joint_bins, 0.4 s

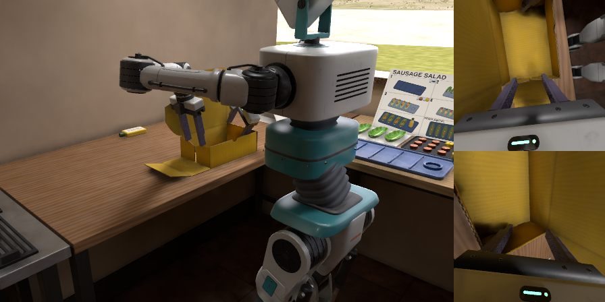R joints 99 28 -118 119 -133 81 25, 499 -144 68, 61 -18 -77, 76 -15 64, 90. L joints 95 35 -101 98 -81 70 -28, 469 91 91, 2 -23 -97, -100 -3 -1, 67. Torso joints 384. Base. Camera -564 927 550, 67 -65 -36, -69 -72 0

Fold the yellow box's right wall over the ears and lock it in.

130 135 135 143 116 134 152 186 129 128 127 131 126 128 131 171 128 128 128 128
